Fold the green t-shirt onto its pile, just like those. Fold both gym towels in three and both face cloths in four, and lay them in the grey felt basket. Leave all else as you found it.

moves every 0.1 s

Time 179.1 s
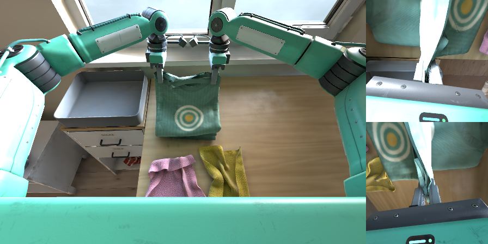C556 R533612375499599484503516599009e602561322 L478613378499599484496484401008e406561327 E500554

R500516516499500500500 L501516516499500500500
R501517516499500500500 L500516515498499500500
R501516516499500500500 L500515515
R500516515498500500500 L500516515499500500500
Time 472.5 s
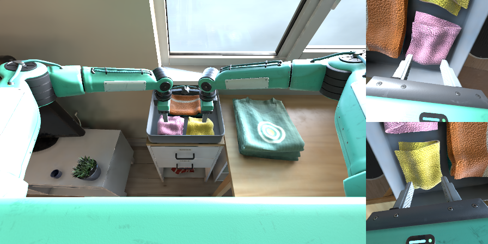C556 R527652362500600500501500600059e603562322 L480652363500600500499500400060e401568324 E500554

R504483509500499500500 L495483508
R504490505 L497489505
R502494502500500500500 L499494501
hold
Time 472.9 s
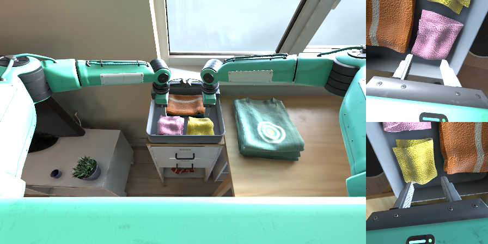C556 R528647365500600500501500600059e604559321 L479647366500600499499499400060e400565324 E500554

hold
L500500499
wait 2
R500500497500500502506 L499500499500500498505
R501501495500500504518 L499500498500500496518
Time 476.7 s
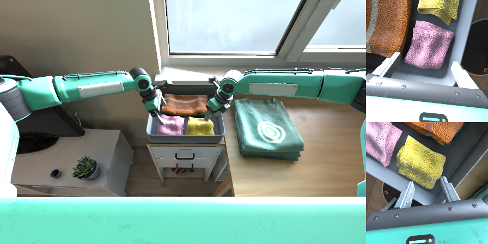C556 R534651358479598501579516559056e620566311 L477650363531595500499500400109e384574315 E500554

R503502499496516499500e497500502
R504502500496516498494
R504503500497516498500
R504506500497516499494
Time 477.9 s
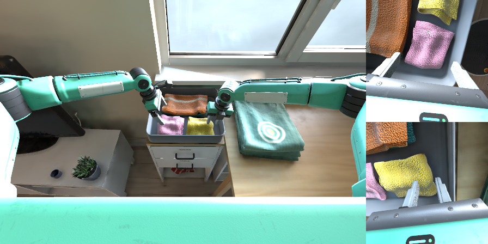C556 R538666359484599500599516499035e617572312 L477650363531595500499500400109e384574315 E500554

R499513499
R499510499
R500507499
R500504499
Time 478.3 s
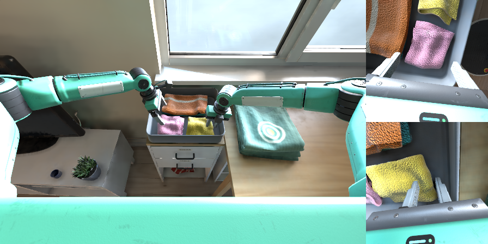C556 R538671359484599500599516499035e616575313 L477650363531595500499500400109e384574314 E500554

R500501499
hold
hold
R500501499
R500503499
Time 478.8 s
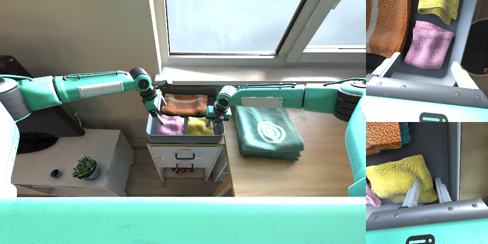C556 R538672359484599500599516499035e616575313 L477650363531595500499500400109e384574315 E500554

R499503500
R499503500
R499503499
R500503499
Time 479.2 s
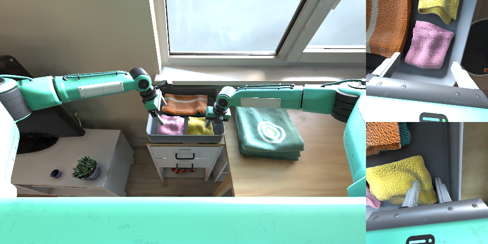C556 R538673359484599500599516499035e616576313 L477650363531595500499500400109e384574315 E500554

hold
hold
R500501498
hold
R499501498501500499492
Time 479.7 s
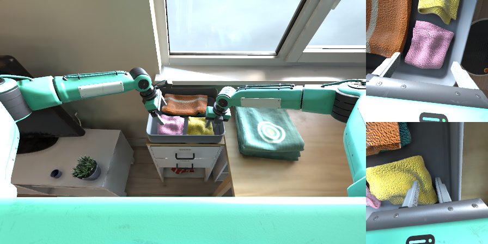C556 R538673359484599500599516499034e616576313 L477650363531595500499500400109e384574315 E500554

R498501499
R497501499500500500494
R497501498
R496501498500500500490
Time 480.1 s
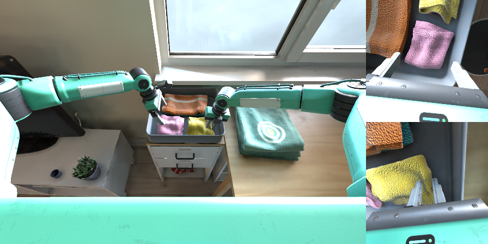C556 R537673359484599500599516499014e615576313 L477650363531595500499500400109e384574315 E500554

R496500498500500500490
R496500499500500500493
R494500499500500500494
R495501499
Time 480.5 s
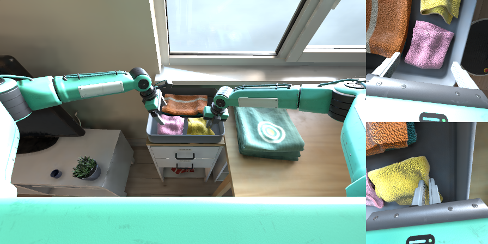C556 R535672359484599500599516499009e614576314 L477650363531595500499500400109e384574315 E500554

hold
R499500498
R499500498
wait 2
R498498499
R497494498
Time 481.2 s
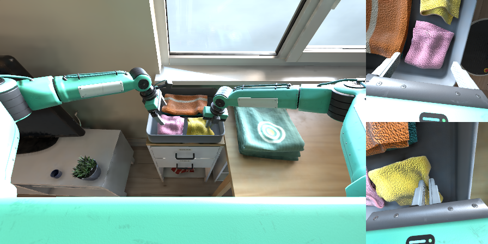C556 R534672359484599500599516499009e614576314 L477650363531595500499500400109e384574315 E500554

R495488498500500501500
R494483499500500502500
R492478499500499503500
R490476499500499503500
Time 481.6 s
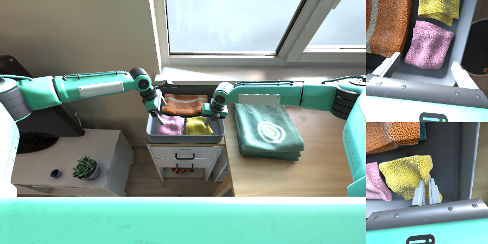C556 R532665359482598500598518499009e615574314 L477650362531595500499500400109e384574314 E500554

R489476499500500503500
R488477498499500504500e498490503
R486477499500500504500e496491504
R485478499500500504500
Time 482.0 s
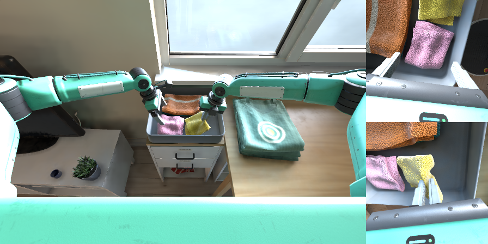C556 R527656359477597500597523499009e615570315 L477650363531595500499500400109e384574314 E500554

R484478499500500504500
R484479499500500504500
R484482499500500503500
R486485499500500503500
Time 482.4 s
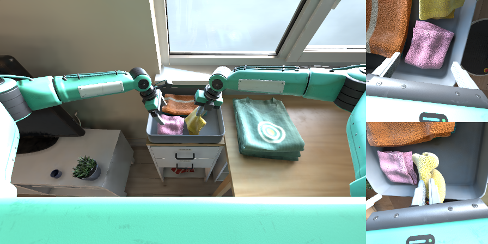C556 R520647359472596500596528499009e613568316 L477650363531595500499500400109e384574315 E500554

R490489499
R494493499500500502500
R497496499
hold
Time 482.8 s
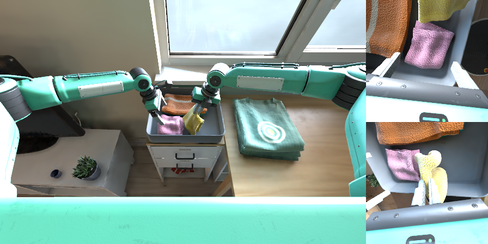C556 R516643359469595500595531499009e612567316 L477650363531595500499500400109e384574314 E500554

hold
hold
hold
hold
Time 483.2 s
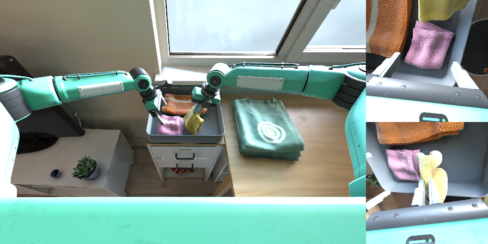C556 R516643359469595500595531499009e612567316 L477650363531595500499500400109e384574314 E500554

hold
hold
hold
hold
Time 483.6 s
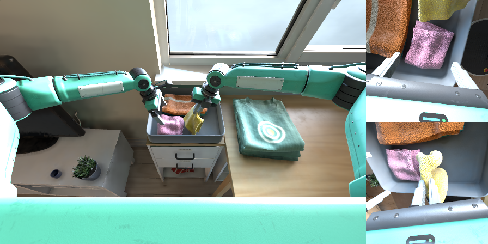C556 R516643359469595500595531499009e612567316 L477650363531595500499500400109e384574314 E500554

hold
hold
hold
hold
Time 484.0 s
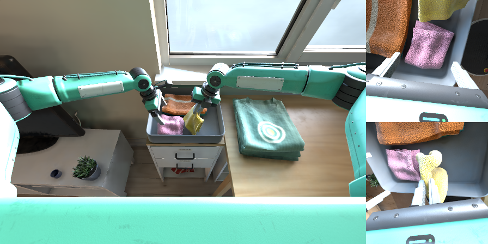C556 R516643359469595500595531499009e612567316 L477650363531595500499500400109e384574314 E500554

hold
hold
hold
hold
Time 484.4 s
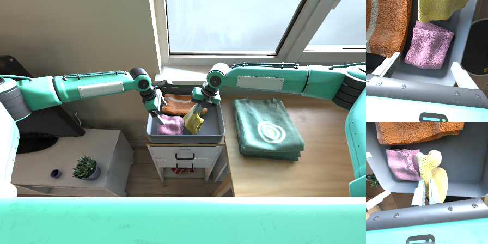C556 R516643359469595500595531499009e612567316 L477650363531595500499500400109e384574314 E500554

hold
hold
hold
hold
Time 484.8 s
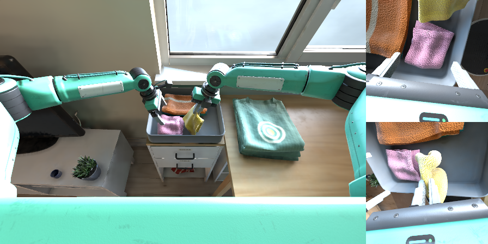C556 R516643359469595500595531499009e612567316 L477650363531595500499500400109e384574314 E500554

hold
hold
hold
hold
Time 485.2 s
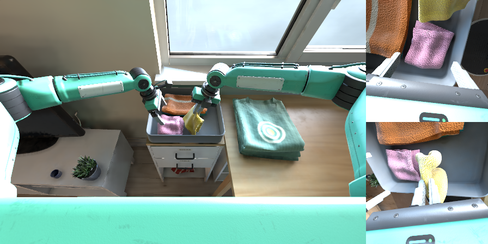C556 R516643359469595500595531499009e612567316 L477650363531595500499500400109e384574314 E500554

hold
hold
hold
hold
hold
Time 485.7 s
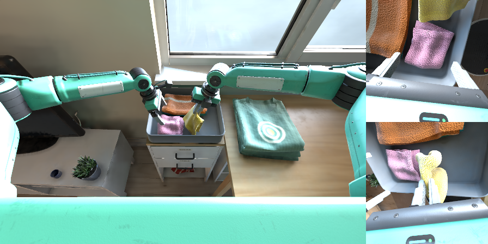C556 R516643359469595500595531499009e612567316 L477650363531595500499500400109e384574314 E500554

L500499499499498500496
L500499499499496501500
L499499499499495501496
L499499499498494501500
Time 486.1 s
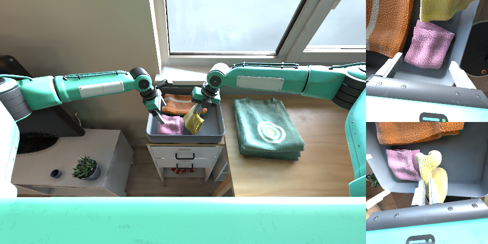C556 R516643359469595500595531499009e612567316 L477650362531595500503499400101e384574315 E500554

L498499499498492501494e502497502
L498499499498489501500
L498499499497487501493
L498500499496486501500
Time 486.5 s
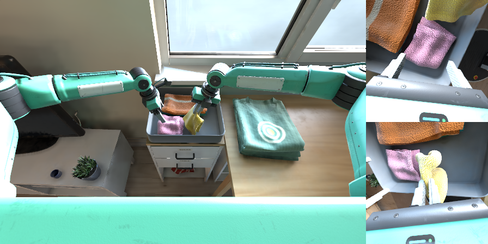C556 R516643359469595500595531499009e612567316 L476650363529596501520495402088e384573315 E500554

L497500499496485501493
L497500499496485502500
L497500499496484502493
L498500499496484502500
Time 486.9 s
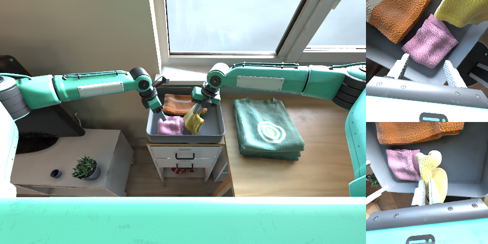C556 R516643359469595500595531499009e612567316 L475650363526596501543489410074e384573315 E500554

L498500499496484502494e503498502
L497501499496484501500
L497501499496484501494
L497502499496484502500
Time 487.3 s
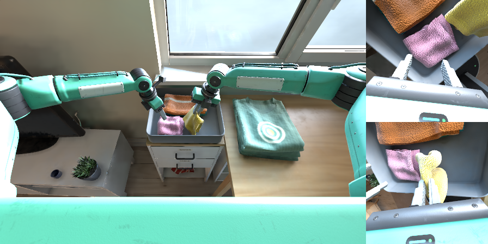C556 R516644359469595500595531499009e612567316 L474651363524597501564485425062e384573315 E500554

L497501499496484502494
L497501499496484502500e503500502
L497501499496484502494
L497501499496484501500
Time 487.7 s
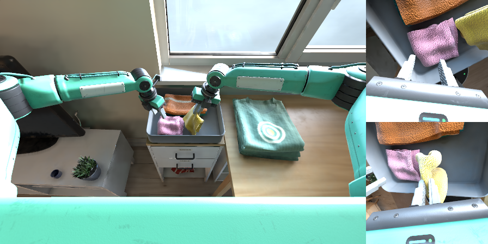C556 R516644359469595500595531499009e612567316 L473652363520598500581483444050e385573315 E500554

L497503499496484501494
L497504499496484502500e503500502
L497505499497484502494
L497508499498484501500
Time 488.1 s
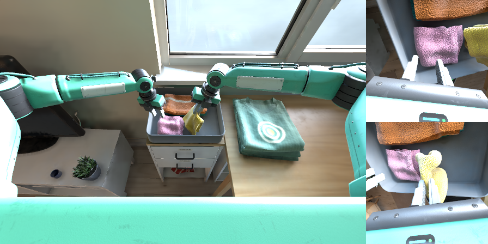C556 R516643359469595500595531499009e612567316 L471654363518598499593483467038e385573316 E500554

L497512498497484501497
L497513499497484501500
L498515499498484501500
L499516499498488501500
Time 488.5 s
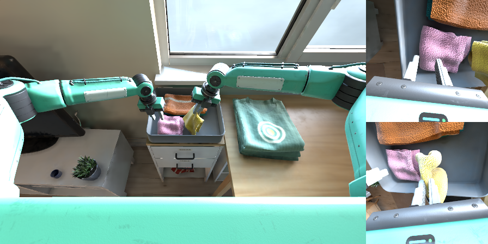C556 R516643359469595500595531499009e612567316 L470660362517599500598483492035e386577315 E500554

L500515499499494501500
L500515499500497500500e506506502
L500515500
L500513499
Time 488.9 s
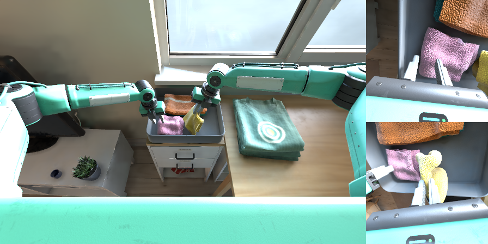C556 R516644359469595500595531499009e612567316 L470667363516599499599484499035e388580315 E500554

L501511499
L500507499
L500504499
hold
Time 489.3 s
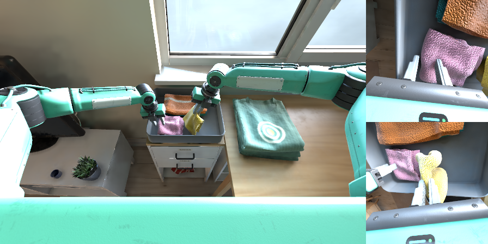C556 R516644359469595500595531499009e612567316 L470672363516599499599484499035e388582315 E500554

hold
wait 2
L501501499
L501503498500500501500
L501504498
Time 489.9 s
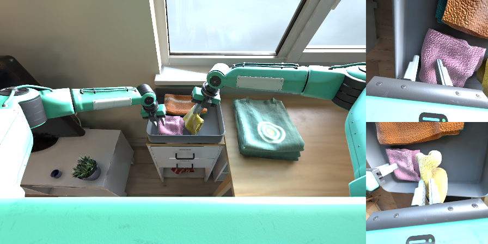C556 R516644359469595500595531499009e612567316 L470672363516599500599484499035e389583316 E500554

L501505499
hold
L500502499
hold
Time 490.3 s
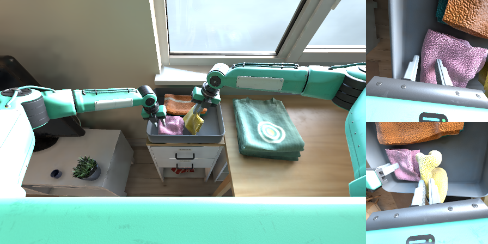C556 R516644359469595500595531499009e612567316 L470674362515599499599485499035e390584316 E500554

hold
hold
L500501499501500500493
L501501499
L502500499500500500493
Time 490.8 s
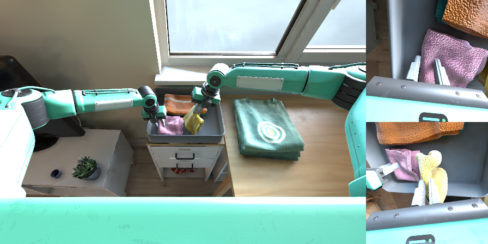C556 R516644359469595500595531499009e612567316 L471674362516599500599484498028e390584316 E500554

L503500499
L503501499500500501490
L504500499500500500490
L504502498500500500487
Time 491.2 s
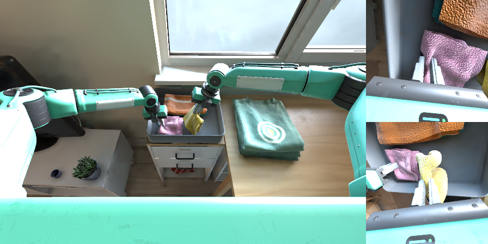C556 R516644359469595500595531499009e612567316 L472674363515599500599485498013e391584316 E500554

L505502498
L505500498
L505500499
R500499499 L504500499
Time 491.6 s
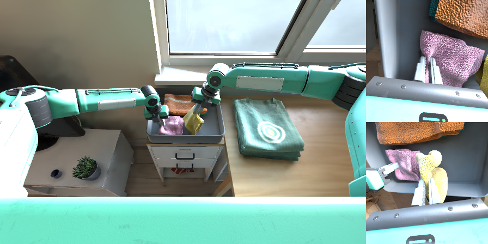C556 R516644359469595500595531499009e612567316 L473674363515599500599485498008e392584317 E500554

hold
hold
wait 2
L502499498
L503496498
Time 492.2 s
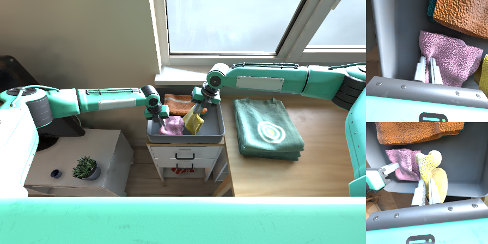C556 R516644359469595500595531499009e612567316 L474674363515599500599485498008e392584317 E500554

L503491499500500499500
L504486499
R500498499 L504480498500500498500
L504476498
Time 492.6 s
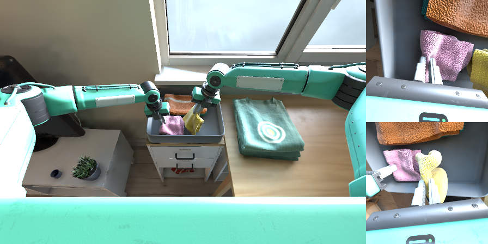C556 R516643359469595500595531499009e612567316 L475668362516599500599484498008e391582317 E500554

R500498500501500500500 L502473498499500498500
L502472498499499498500
R499498500 L500471499500499498500e494486500
R498498499500501501500 L498470498500500497500e492485499
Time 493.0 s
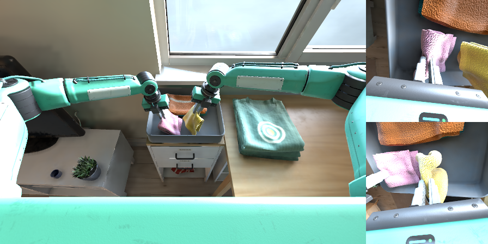C556 R516643360469595501595531499009e612567316 L476654362519598500598481499008e388576317 E500554

R496497499500501502500 L496470497
R493497500500500502500 L495470497500500498500
R491497500 L493471498500500497500
R490498499500500502500 L491474498
